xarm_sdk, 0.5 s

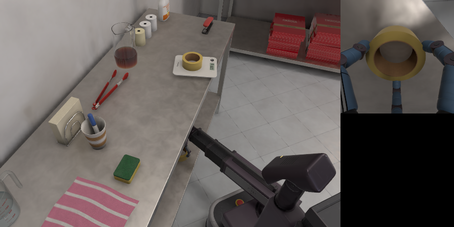R 640 199 271, 0 -1 -100, -82 57 0, 96, tips 0 -58 147, 48 26 147, -48 26 147. Camera -273 678 1693, 63 -28 -73, -41 -91 0
arm.set_servo_cartesian([640.3, 199.1, 271.4, -179.9, -0.3, -124.9])
arm.set_gripper_position(572)
arm.move_thumb(0.0, -58.3, 146.7)
arm.move_index(47.5, 25.8, 146.7)
arm.move_middle(-48.5, 26.2, 146.6)

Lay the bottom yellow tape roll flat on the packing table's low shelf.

arm.set_servo_cartesian([650.3, 215.1, 271.3, -179.9, 0.0, -124.9])
arm.set_gripper_position(483)
arm.move_thumb(1.0, -34.0, 144.6)
arm.move_index(19.5, 5.0, 140.6)
arm.move_middle(-23.5, 10.2, 142.6)
